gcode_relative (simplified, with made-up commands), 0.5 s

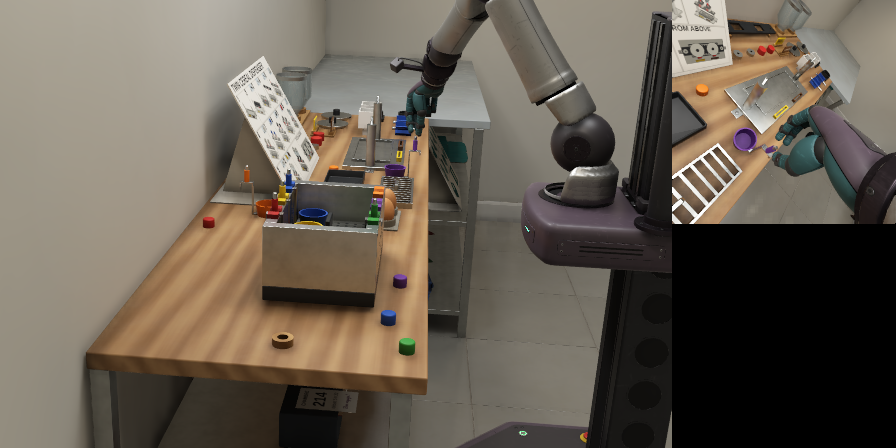R 368 -466 125, 0 0 -100, 32 -95 0, 17, tips 15 30 124, 24 63 126, 7 63 125, -10 40 66, -22 39 60. Base. Camera 375 1628 593, 8 -94 -33, -99 -10 3

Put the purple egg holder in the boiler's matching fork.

G91 G1 X0.5 Y0.5 Z-24.5
